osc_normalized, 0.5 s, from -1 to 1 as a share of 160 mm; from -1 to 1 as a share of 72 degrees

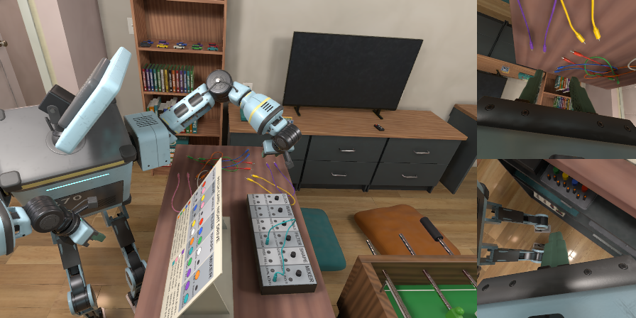R 286 10 61, -17 50 -85, 95 31 -1, 0. L 246 693 138, -61 22 -76, -34 -94 0, 46. Base. Camera 1005 -9 781, -68 48 -55, 54 84 7

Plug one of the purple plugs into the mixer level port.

[0.000, 0.000, 0.000, 0.000, 0.000, 0.000, 0.99, -0.411, 0.368, -0.461, 0.073, 0.188, -0.023, 0.17, 0.000, 0.000, 0.000]
